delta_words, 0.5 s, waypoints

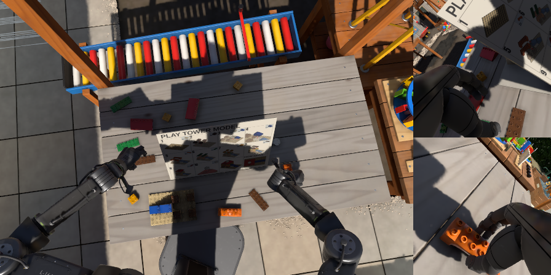R 368 1152 41, 0 100 0, 99 0 14, 31, tips 13 17 104, 20 60 105, 5 61 105, -9 34 55, -18 33 50. L -240 1015 91, 4 100 -2, -50 0 -87, 42, tips 13 -12 104, 20 -66 105, 6 -67 105, -8 -34 55, -18 -33 50. Base. Camera 1933, 1 98 17, 100 -1 0

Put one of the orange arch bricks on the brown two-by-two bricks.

R right 0 close 18t501515497i499491498m500494499r500500498l500500498 L right 0 close 1t500500500m500499500r500500500l500500500 B500500500
